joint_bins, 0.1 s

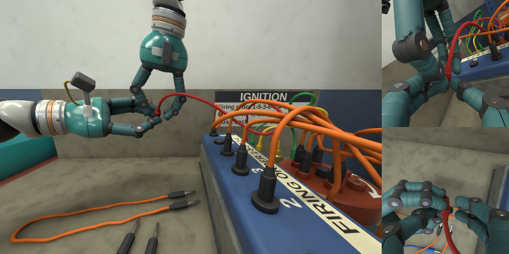R joints 120 39 -91 92 -78 64 -24, 500 46 1039, 22 21 -95, 21 -96 -17, 27, tips 0 -23 146, 12 21 147, -12 21 147. L joints 31 38 -14 114 90 -38 15, 503 59 1025, 46 -89 -6, -74 -34 -58, 9, tips 0 14 146, 12 -11 146, -12 -13 146. Torso joints 469. Base. Head -4 13. Camera 201 -7 1070, 97 -7 -23, -7 -100 0

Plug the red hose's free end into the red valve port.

128 128 128 128 128 128 128 34 128 130 128 128 126 128 128 126 128 128 128 128 128 128 128 128 0 128 128 128 128 128 128 128 128 128 128 128 128 128 128 128
